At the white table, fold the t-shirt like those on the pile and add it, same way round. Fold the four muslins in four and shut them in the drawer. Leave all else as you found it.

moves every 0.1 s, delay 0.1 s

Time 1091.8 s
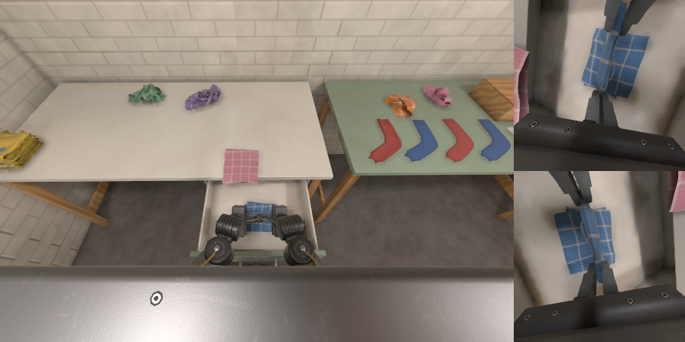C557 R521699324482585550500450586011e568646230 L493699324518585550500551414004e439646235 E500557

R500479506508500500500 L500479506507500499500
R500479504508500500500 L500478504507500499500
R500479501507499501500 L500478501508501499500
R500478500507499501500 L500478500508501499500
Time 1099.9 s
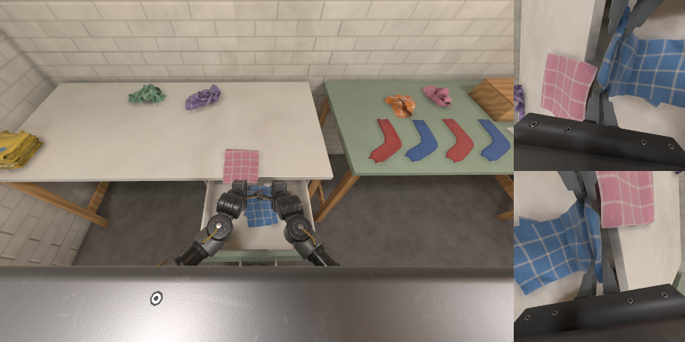C557 R521690350482571568500431572011e569646245 L493688350518571568499569428004e439645250 E500557

R500514507 L500514505498499500500
R500513506499500500500 L500514504
R500511504499500500500 L500511503499500500500
R500508503499500500500 L500508503
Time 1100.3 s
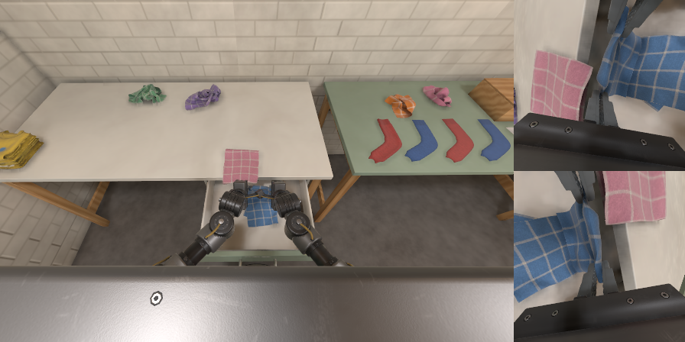C557 R521695353482573567500432574011e568646249 L493693353517573566500567426004e441645253 E500557

R500504501
R500501500 L500501500
hold
hold
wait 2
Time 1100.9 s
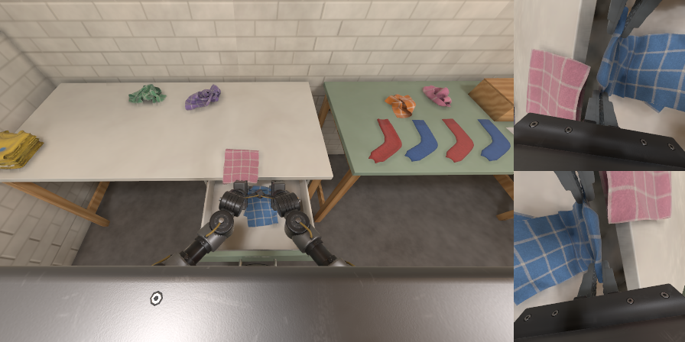C557 R521697353482573566500433574011e567645250 L493695353517573566500567426004e441645253 E500557

hold
R500500500
hold
R500501498 L500502498499500500500
R501503496499499500500 L500504496
R501505493498499499500 L501505493498499500500
R501506492497499499500 L501507490497498500500
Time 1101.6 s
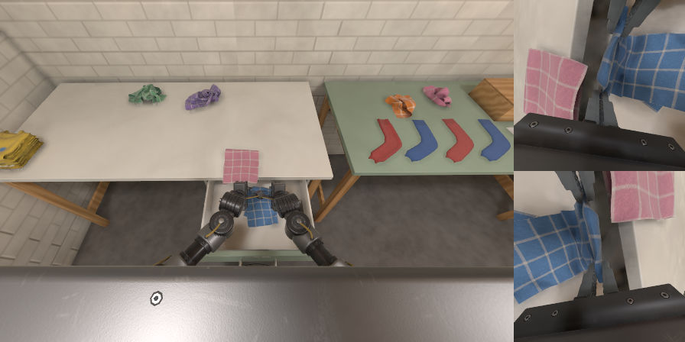C557 R521698352482574565499434575011e568646249 L493696352517574565500566425004e441645253 E500557

R501507490497498500500 L501508488497498500500
R502508490497498500500 L501509488497498500500
R502509490497498500500 L502509488497498500500
R502509491497497500500 L502510488497497500500
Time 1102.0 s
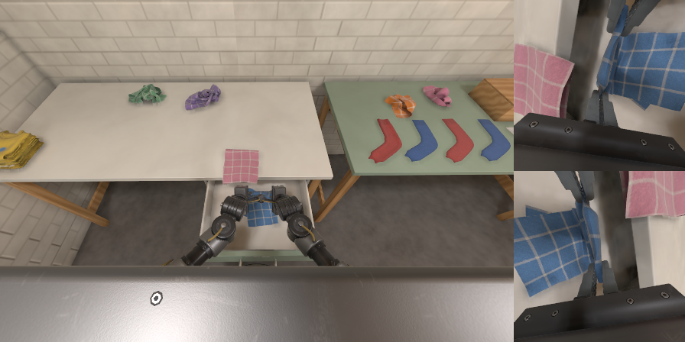C557 R522701348481577561497437578011e569646247 L494700347515577562503562422004e442645250 E500557

R502509491497497500500 L501510489497497500500
R502509491497497500500 L501510489497497500500
R502509491497497500500 L501510488497497500500
R502510491497498500500 L502510488498497500500
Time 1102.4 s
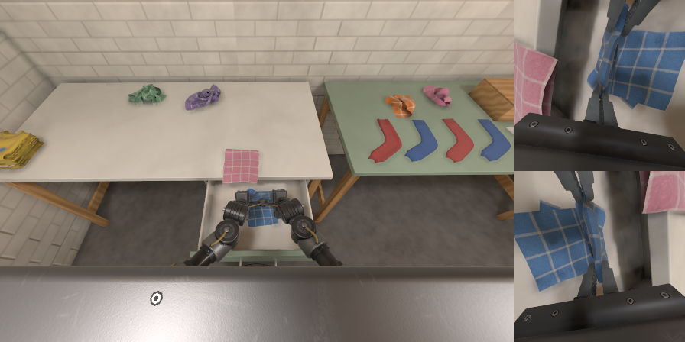C557 R522705345478579557494440580011e570646246 L494704343513579560506559420004e444646248 E500557

R502509491497498499500 L502509489498498500500
R501508491498497499500 L502509489497498500500
R501508491498497500500 L502510488497498500500
R502508491497498500500 L502510488497497500500
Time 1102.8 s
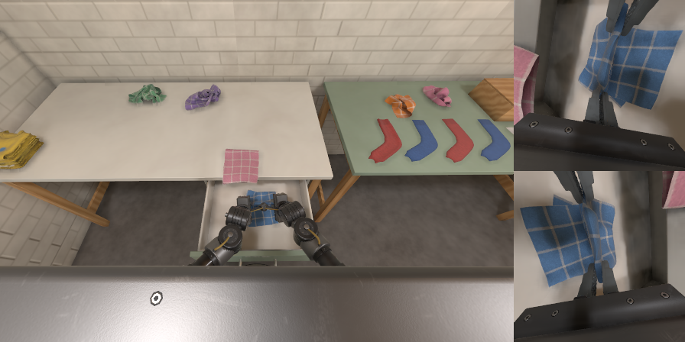C557 R523709341477581554490443582011e572646245 L495708338511581557508557418004e446646246 E500557

R502508491497498500500 L501510488497497499500
R501508490497498500500 L501509488497498499500
R501508490497498499500 L501509488497498500500
R502508489497498499500 L502508487497498500500
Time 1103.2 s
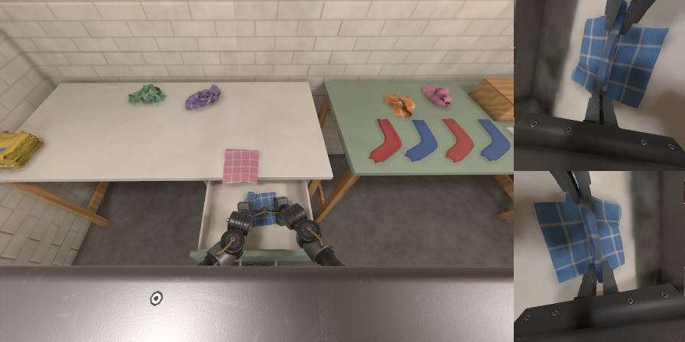C557 R524712337475583550488447584011e573646244 L496712333510583554512553416004e447646244 E500557

R502507489497498499500 L503508487497498500500
R503507489497498500500 L502508487497498500500
R502506490497498500500 L502507488497498499500
R502507490497498500500 L502506488497498499500
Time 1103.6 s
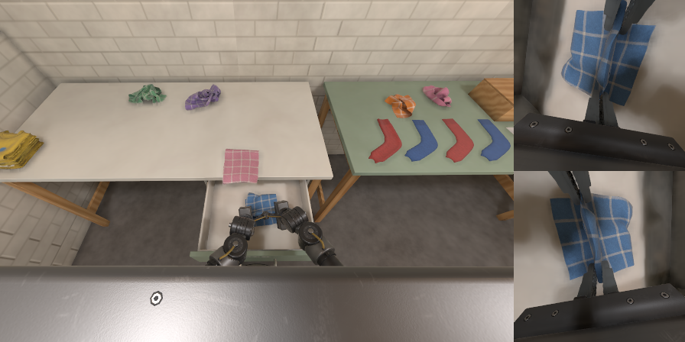C557 R525715332475586545485450586011e574646242 L497715327508586551514549414004e449646241 E500557

R501505492498498499500 L501505490
R501504494498499499500 L501504492498499500500
R500502496
hold
